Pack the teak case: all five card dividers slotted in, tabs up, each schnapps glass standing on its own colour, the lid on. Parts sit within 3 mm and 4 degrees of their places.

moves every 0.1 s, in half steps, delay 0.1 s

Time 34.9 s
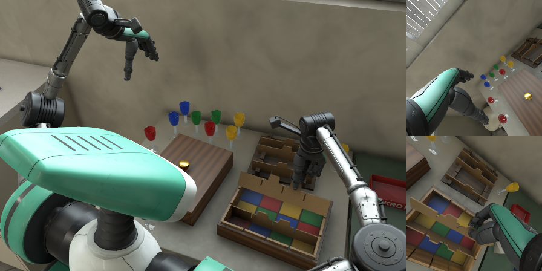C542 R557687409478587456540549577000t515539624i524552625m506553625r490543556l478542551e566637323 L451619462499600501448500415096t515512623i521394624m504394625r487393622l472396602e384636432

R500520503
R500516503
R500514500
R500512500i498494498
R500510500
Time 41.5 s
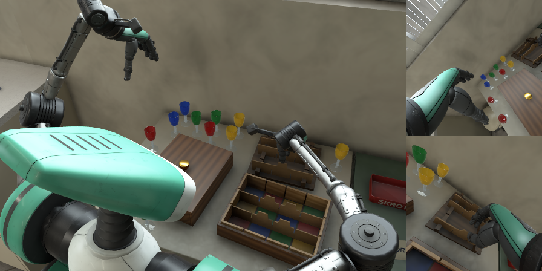C542 R555694443503600505536494593018t515530624i523563625m506563625r490540566l479539559e564641331 L451619462499600501448500415096t515512623i521394624m504394625r487393622l472396602e384636432

R499536498499500498500t500502500i500498500m500498500
R499546498t500504500i500496500m500495500
R499542498
R499526496t500504500i500496500m500495500
Rt500504500i500496500m500495500
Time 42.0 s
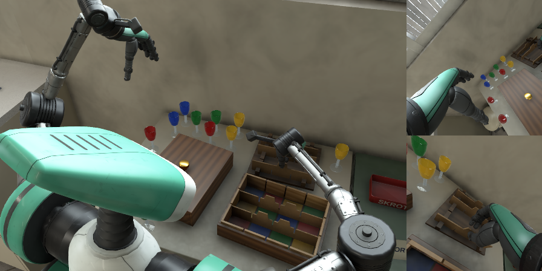C542 R555701444503600504536495593012t515533624i523560625m506559625r490540566l479539559e565644332 L451619462499600501448500415096t515512623i521394624m504394625r487393622l472396602e384636432

Ri500496500m500495500
Rt500504500i500496500m500495500
Rt500504500i500496500m500495500
Rt500504500i500495500
Rt500501500i500499500m500499499
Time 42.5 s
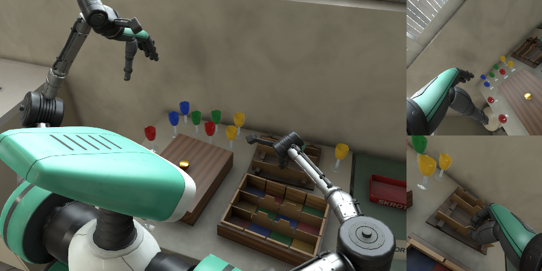C542 R555702443503600504536495593001t515537624i523555625m506553626r490540566l479539559e565645332 L451619462499600501448500415096t515512623i521394624m504394625r487393622l472396602e384636432

R497498497t501505498i500499499m500497498r500500499
R497480497t501510496i499498498m500496497r500500497l500500497
R497456497500498500500m500495497
R497436497497490497500t501510497i499496499m499494497r500500497
R496430495494480492500t501509497r500500497l501501498e487476521
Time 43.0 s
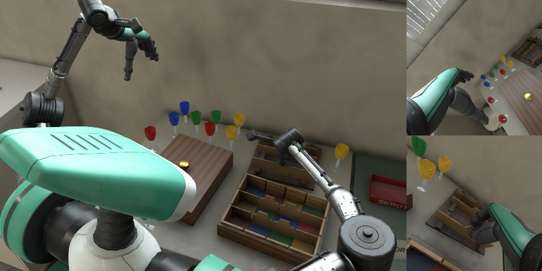C542 R555698444503600504535495593000t515539624i523553625m507553625r490540564l479539557e565644332 L451619462499600501448500415096t515512623i521394624m504394625r487393622l472396602e384636432

R493424495491470489500l501501498e485474523
R494426492491464489500m500495498r500500497l501501498e487482521
R493432485490462488500r500500497l500500498e488488520
R494442477490462488500e490488516
R493454467488462489500r500501497l500500498
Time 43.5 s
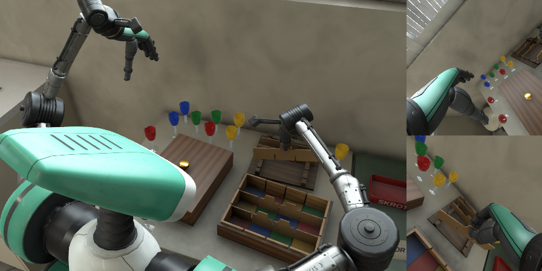C542 R555680442511599499511500599000t515539624i523553625m506552625r491540560l479540554e563637332 L451619462499600501448500415096t515512623i521394624m504394625r487393622l472396602e384636432

R494462458487464490500
R494472448485464489500
R492480439485462489500r499501499l500501499
R491490432484464490500
R490496425484464493500
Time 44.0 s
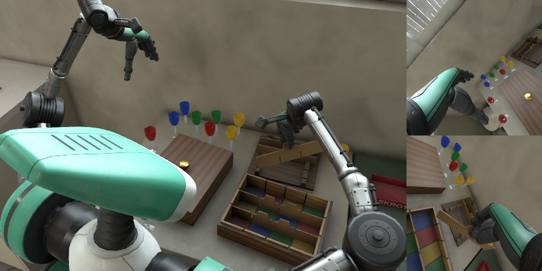C542 R554671432522597493479512597000t515539624i523553625m506552625r491541557l479541552e564634327 L451619462499600501448500415096t515512623i521394624m504394625r487393622l472396602e384636432

R491502422481464492500t500509497r500501499l500501499e507506484
R492504421481464492500e502502483
R491504422481466492500
R491506422481466492500
R492510427479466494500
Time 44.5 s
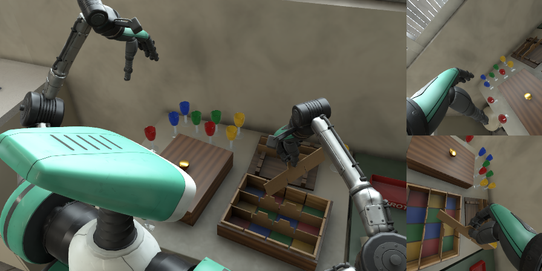C542 R552670413532594487451528583000t515539624i523553625m506552625r490542556l478542551e567635317 L451619462499600501448500415096t515512623i521394624m504394625r487393622l472396602e384636432

R492516434478466495500
R494530445478466495500
R494542458478466495500
R495558475475468495500e498510535
R497564487476470496500e496510545
